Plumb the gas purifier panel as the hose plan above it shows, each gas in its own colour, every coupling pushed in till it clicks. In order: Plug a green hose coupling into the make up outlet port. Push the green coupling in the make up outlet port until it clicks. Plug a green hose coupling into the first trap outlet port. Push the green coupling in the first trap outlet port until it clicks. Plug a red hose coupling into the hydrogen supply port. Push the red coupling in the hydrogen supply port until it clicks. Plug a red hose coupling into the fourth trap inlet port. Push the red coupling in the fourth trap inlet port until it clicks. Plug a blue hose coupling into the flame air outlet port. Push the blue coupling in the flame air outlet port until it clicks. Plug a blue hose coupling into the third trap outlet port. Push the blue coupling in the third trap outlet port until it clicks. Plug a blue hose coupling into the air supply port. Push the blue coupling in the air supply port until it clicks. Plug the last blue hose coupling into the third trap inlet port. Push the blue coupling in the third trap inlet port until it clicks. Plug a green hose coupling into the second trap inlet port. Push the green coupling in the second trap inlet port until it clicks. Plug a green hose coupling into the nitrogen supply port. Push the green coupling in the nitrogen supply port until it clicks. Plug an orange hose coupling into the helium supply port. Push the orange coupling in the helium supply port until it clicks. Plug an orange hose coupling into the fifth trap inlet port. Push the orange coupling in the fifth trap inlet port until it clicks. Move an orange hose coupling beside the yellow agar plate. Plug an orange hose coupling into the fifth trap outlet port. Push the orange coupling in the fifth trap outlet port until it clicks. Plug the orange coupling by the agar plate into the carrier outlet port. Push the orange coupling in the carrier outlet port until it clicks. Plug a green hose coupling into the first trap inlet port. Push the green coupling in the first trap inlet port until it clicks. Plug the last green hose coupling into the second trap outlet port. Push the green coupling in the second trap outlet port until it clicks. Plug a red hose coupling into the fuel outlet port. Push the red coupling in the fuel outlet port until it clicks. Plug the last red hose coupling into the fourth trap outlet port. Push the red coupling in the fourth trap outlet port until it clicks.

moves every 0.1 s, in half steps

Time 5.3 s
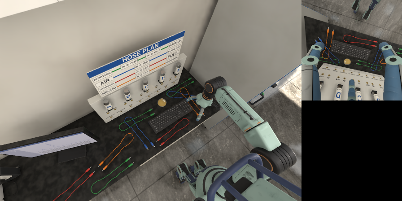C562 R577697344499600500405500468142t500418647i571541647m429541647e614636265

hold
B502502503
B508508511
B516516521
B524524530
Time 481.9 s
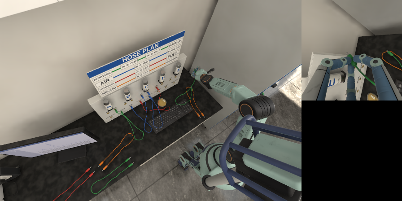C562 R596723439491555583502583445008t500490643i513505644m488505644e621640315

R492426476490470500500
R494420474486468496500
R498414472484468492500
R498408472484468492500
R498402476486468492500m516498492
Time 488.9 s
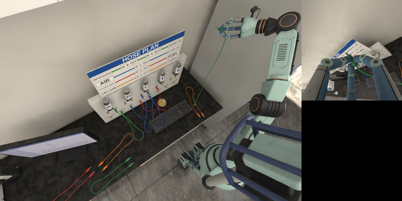C562 R596615420427545552540589479010t500489644i512505644m488505644e634640320

R478500480498492500500
R462500466496488502500t500501500m517498491
R446500454494482502500
R438502448494478502500
R436502448496476500500
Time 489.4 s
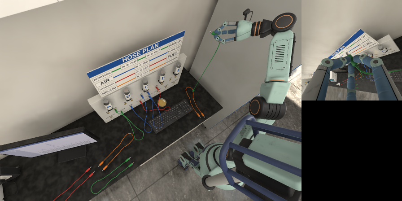C562 R586615412421546542542589481009t500489644i513505644m488505644e631639316

R438502446496474500500
R438500446496474500500
R436500448498474500500
R436502448498474500500
R436502446498474500500
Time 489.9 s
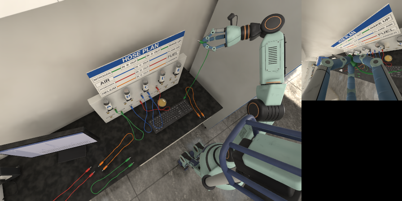C562 R568616397414547521545589489009t500489644i513505644m488505644e627638314

R436500446498474500500
R436502446500474500500
R438502448500476502500
R438500446500476502500
R436502446500476502500
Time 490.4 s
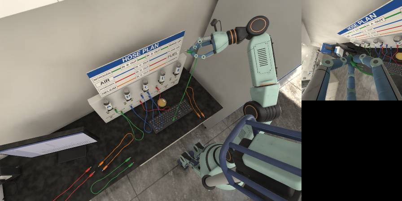C562 R549616380411546498546589501009t500489644i513505644m488505644e623638313

R436502448498478504500m516498492
R436502448498480504500
R436502446498480506500
R436502446498480506500
R436502444498482506500
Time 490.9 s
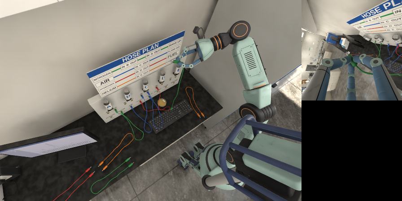C562 R533617366412543482542590508009t500489644i513505644m488505644e618639312

R436502446498486508500
R436500446498488510500
R436502446498490510500
R438502446496492510500
R438502446496494510500
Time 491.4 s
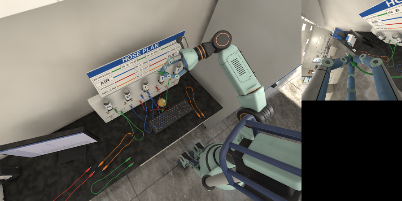C562 R513617349412535469533594511009t500489644i513505644m488505644e614638308

R436502444498494510500
R436502444498494510500
R436502446496496510500
R436502448496496510500
R436502446496494510500
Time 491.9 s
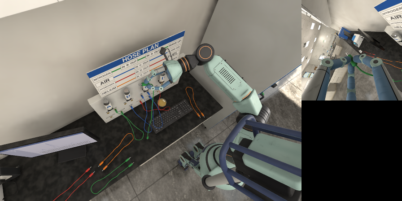C562 R495618334411526463524596510009t500489644i513505644m488505644e611638305

R436502446496492508500
R436502446498492506500
R436502446498490508500
R436502446496490508500
R436502446496492508500
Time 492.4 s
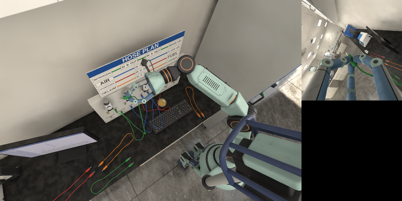C562 R478618318413519455517598509009t500489644i513505644m488505644e600642306

R436502446496492508500
R436502444494494510500
R434502446494496512500
R436502446494496512500
R436504444494498512500
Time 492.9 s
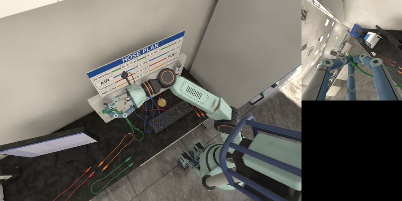C562 R460618303414510450508600505009t500489644i513505644m488505644e587649305

R436504444494500514500
R452502458496500512500
R476502480
hold
R504498502498500502500
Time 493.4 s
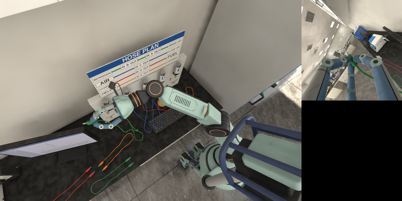C562 R449619294414502449501600502009t500489644i513505644m488505644e579653303

hold
R500500500
hold
hold
R496500496
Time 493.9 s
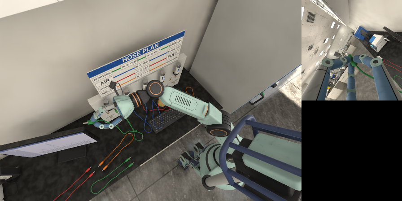C562 R450619294414501449500600501009t500489644i513505644m488505644e580652303

R472502476500502506500
R446508454498504510500
R434518446498504512500
R438526450498506508500
R456550472500510496500
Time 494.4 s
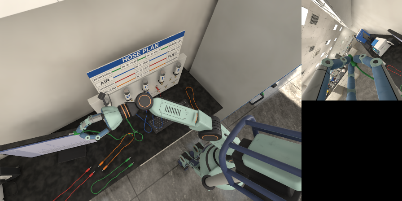C562 R437622284413495452494600501009t500489644i513505644m488505644e570660298

R478574494502512484500
R510580524506514476500m517497492
R536580546508516470500
R552576560510516468500
R552572562510516468500m517497491
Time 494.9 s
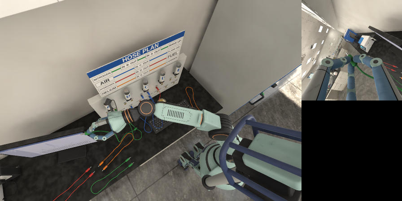C562 R438642290408513463513599504009t500489644i513505644m488505644e581650298

R550572562510518470500
R548574562510518470500
R548574562510518470500
R544578562508520472500i484498492m516497491
R538580560504520476500
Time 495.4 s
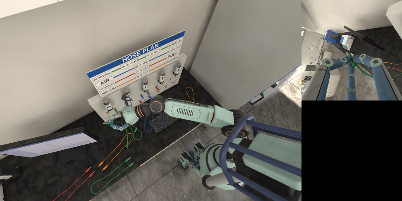C562 R453665309411542482542591507009t500489644i513505644m488505644e593644299

R536584556502522478500
R532588556502526484500
R530590556500528490500
R524590554498530498500
R520590552498532506500
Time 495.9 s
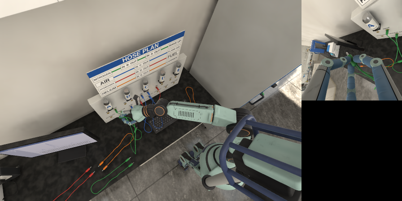C562 R461687324415552501552585497009t500489644i513505644m488505644e597642300

R516590548498534508500
R512582542500536510500
R508572536502532508500
R506566532502530502500
R504564534502530500500m516498492
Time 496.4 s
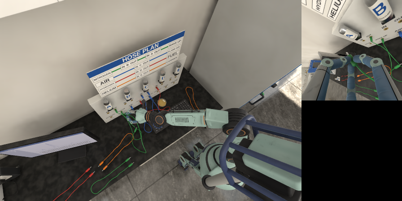C562 R464708336415546526542589481009t500489644i513505644m488505644e593644301

R502572536504534498500
R496578540504536496500
R490584544504538492500
R486586546504538490500
R482590550504538486500
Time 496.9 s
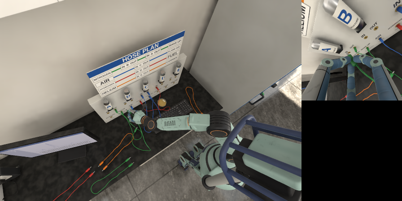C562 R463732349433549556538587469009t500489644i513505644m488505644e577654302

R478588554502534482500
R472586558502530480500i484497492
R468582560502528478500
R468572554500522478500
R470556544500516482500
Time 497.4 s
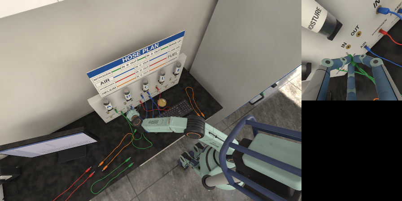C562 R458753364459558571544580460009t500489644i513505644m488505644e557678305

R480536532500510488500
R488522520498504494500
R494510510500502498500
R496504504
R498500500500500500500
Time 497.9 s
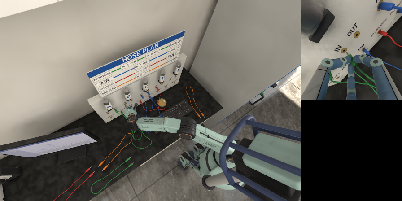C562 R454761371469562573548576456009t500489644i513505644m488505644e552689307

R500500500
hold
hold
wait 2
R494500504t499502499i482497491m518496490
R490500506t499504498i481496489m520496489
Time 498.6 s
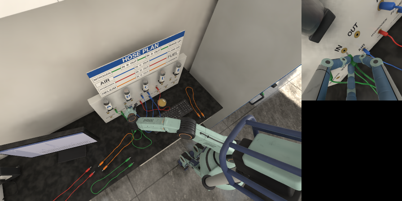C562 R454761371469562572548576456009t500489644i513505644m488505644e552690307

R492500508t499504498
R494500510t499503498
R496500508t499502499m520496488
R496500506t499502499i480496489
R496498506502498500500t499502499
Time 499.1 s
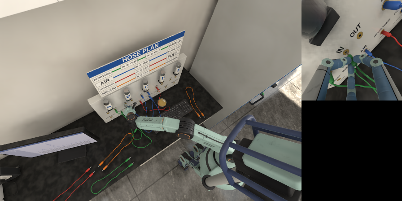C562 R452761373469562572548576455008t500490643i513505644m488505643e551693308

Rt499502499
R500500502
hold
hold
R498500502
R496500504t499501500
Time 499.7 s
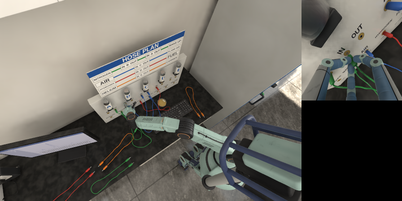C562 R452761374469561573548576457008t500490643i512505644m488505643e551693308

R496500508
R494502510
R494502512t499501499
R494504514t499501499i481496489m519497489
hold
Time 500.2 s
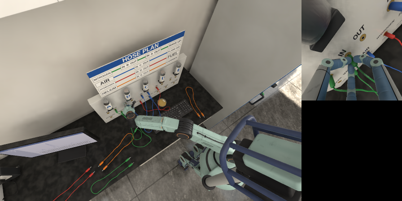C562 R451761376469561572548576456008t500491643i512506643m488506643e550696309

R496502506
Rt499500500i481495489m520496489
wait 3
Rt499500501
Rt499500501
Ri483494490m518495490
R498502504i491498496m509498496
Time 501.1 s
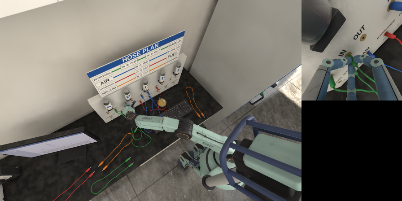C562 R451761376469561573548576457008t500491643i512506643m488506643e550696309

R500502500t500500499i500500501m500500501
R502502498t500498499i501501500m499501500
R504502496
R510498486t500499500
R518496470
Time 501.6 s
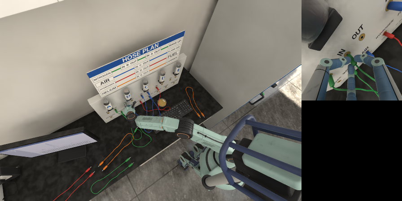C562 R452761374469561573548576457012t500489642i515507644m486506644e551693308

R518496470
R508498484t500495502i500501501m500501501
Rt500493503i502502502m498502502
Rt500494503i504503503m496503503
Rt500500502i499500502m500500502
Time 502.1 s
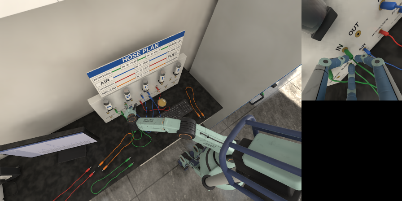C562 R454761370469561573548576457018t500483645i516509645m485508645e552689307

hold
Rt500504501m503499501
Rt500504500i496498500m504498500
Rt500505500i496498500m504498500
Rt500505500i496498500m505497500
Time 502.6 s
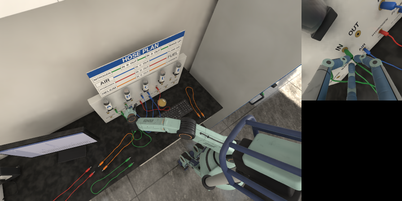C562 R454761370469561573548576457011t500488646i512507647m488507647e552689307

Rt500505500i496498500m504498500
Rt500505500i496497500m505498500
Rt500505500i496497500m505497500
Rt500505500i495497500m505497500
Rt500506499i494497499m505496499
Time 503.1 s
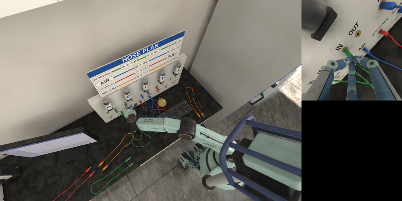C562 R454761370469561573548576457001t500494648i508505648m492505648e552689307

Rt500506499i493496499m507496499
R496498506i493495498m507495498
R492496512t500505498i494496497m506496497
R488494518t500511495i488492493m512492493
R486494520t500517491i481488487m519488487
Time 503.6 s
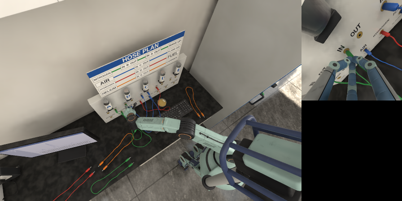C562 R453760371469562572548576456000t500496648i507506649m494506649e551691307

R486494522t500511495i487490492m513490492
R486496526t500508495i488490492m512490492
R486496528500500502500t500507496
R486498526i488487492
R488502524
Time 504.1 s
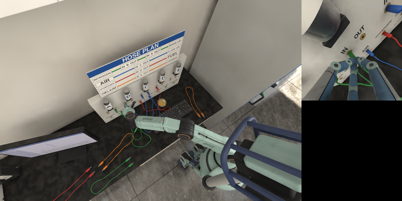C562 R451758373469563572548575455001t500500646i507511650m493510650e550694308

R490502518
hold
hold
hold
hold
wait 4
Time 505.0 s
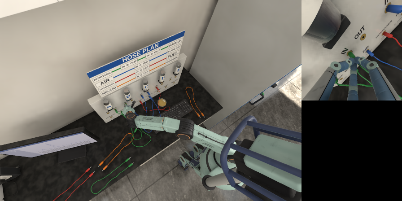C562 R451758373470563572549575455002t500501646i507511650m493511650e550694308

hold
hold
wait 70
R498502506i487488492m513488492
R504500494t500498499i492491494m508491494
R510494482t500487500i503498496m497498496
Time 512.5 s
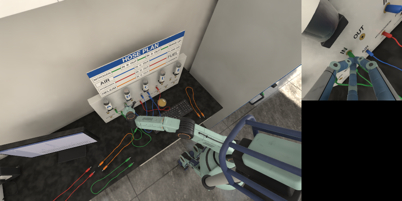C562 R452758372469562572548576455000t500497647i507508649m494507649e551692308

R516488472t500480500i511502497m489503497
R522484464t500482500i512504498m488504498
R526484460i510504500
R528480456i505502501
R532478450
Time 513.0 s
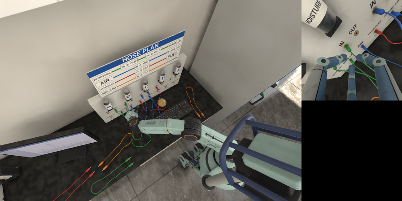C562 R458753361468561572548576456027t500478646i518511646m482511646e555680303

R536474444
R536474446
R522484466
hold
R500502500
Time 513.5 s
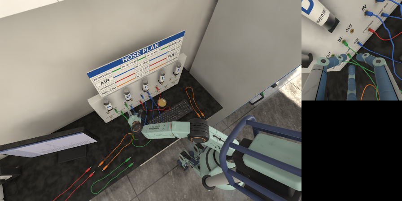C562 R464749352468562572548576456028t500478646i519511647m481511646e561671299

hold
hold
B500504500
B500510500
B500517500
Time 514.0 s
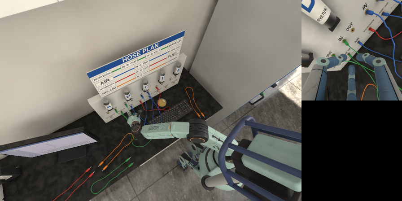C562 R462749351469562572548576456028t500478646i519511647m481511646e559671298

B500523500
B499528500
B499531500
B500533500
B500533500
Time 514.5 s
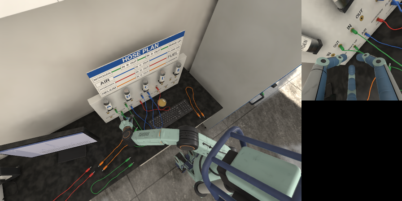C562 R448749342469562572548576456028t500478646i519511647m481511646e546671290

B500532500
B500530500
B499526500
B499521500
B500515500
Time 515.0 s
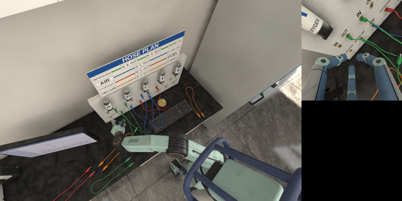C562 R437750334469562572548576456028t500478646i519511647m481511646e533671281

B500508500
hold
hold
hold
hold
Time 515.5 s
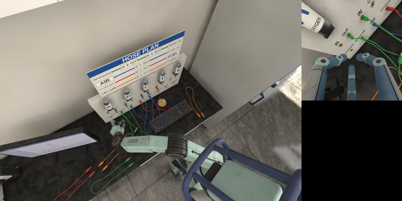C562 R435749334469562572548576456028t500478646i519511647m481511646e531671280

hold
R510488486500506500500
R520476474498516502500
R526476470496526504500
R528486470496532504500
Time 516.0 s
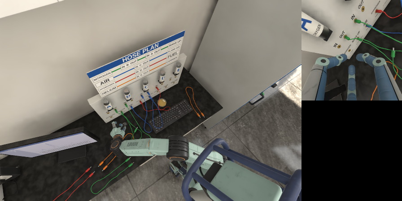C562 R439746329476562574541576450028t500478646i519511647m481511646e532669277

R530498476496534504500
R532508478496534506500
R534516482498536506500
R534524486498536506500
R534532488496536506500
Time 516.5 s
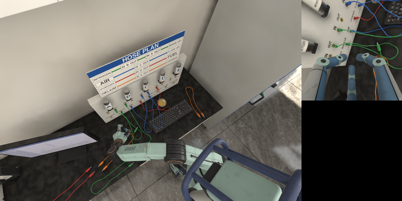C562 R450749323499564577516576437028t500478646i519511647m481511646e529672274

R534536490498536506500
R534542492498536506500
R532546494498534506500
R530550498498536506500
R530554502498536506500
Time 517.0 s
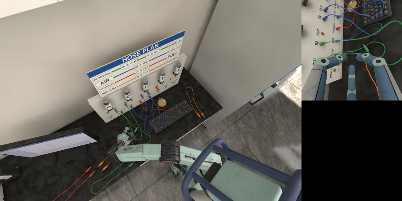C562 R459762321520566572489575434028t500478646i519511647m481511646e524679274

R528558504500534506500
R524560506500534506500
R520562508500530506500
R516560510500522504500
R510546508500512502500
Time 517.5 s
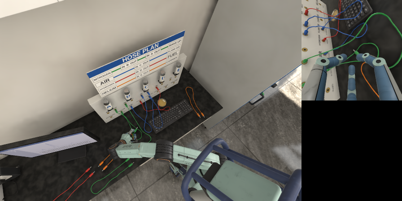C562 R465778323535568565468574440028t500478646i519511647m481511646e519692277

R506532506500506502500
R504518502
R500508500
R500502500
hold
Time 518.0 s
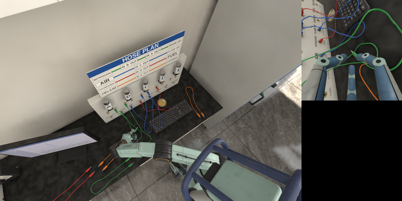C562 R466782323535568564467573441028t500478646i519511647m481511646e518695278

hold
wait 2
R500520498
R500538496502498498500
R500544494
R500540494502498498500
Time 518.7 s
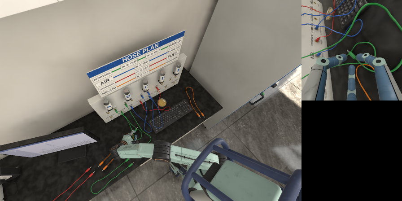C562 R466788323536567565468574441028t500478646i519511647m481511646e516699277

R500526496
R500510500
hold
R500502500
hold
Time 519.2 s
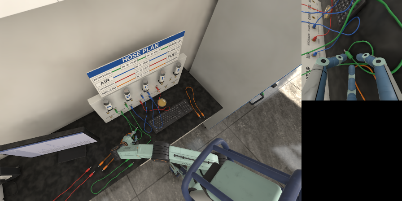C562 R466792322536566566469575441028t500478646i519511647m481511646e516702277

hold
hold
R502506520
R504514540
R504518548
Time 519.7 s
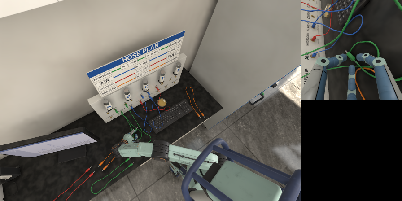C562 R466794328536566566469575441028t500478646i519511647m481511646e516703279

R504516546
R502518526
R502520508
R500518500
R500514500t500503500i497498500m503499500
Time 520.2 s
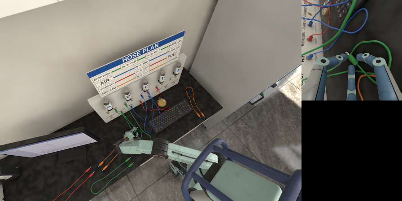C562 R467798333536566566469575441027t500478646i519510647m481510646e515707282

R500510500t500503499i495497498m504498499
R500510500t500506498i491496496m508497497
R502510500t500509496i487494494m513495494
R502508500t500509497i489495495m512496495
R502506500m511498496
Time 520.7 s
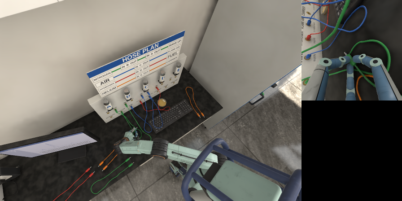C562 R467800333535566566469575441011t500487643i512504643m485503644e515709282

R502506500t500504499i491497496m511499496
R502508500t500504498m512499496
R502508500i490497496
hold
Rt500505498
R504500500
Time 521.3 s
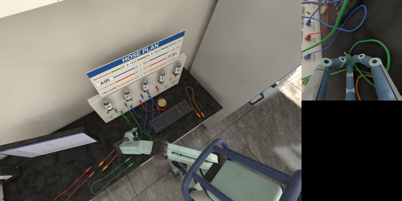C562 R467800333535566566469575441010t500487644i512503644m486502644e515709282

R504490500
R502478500m512499495
R500468500t500504499i489497495m513498495
R500460500
R500460500
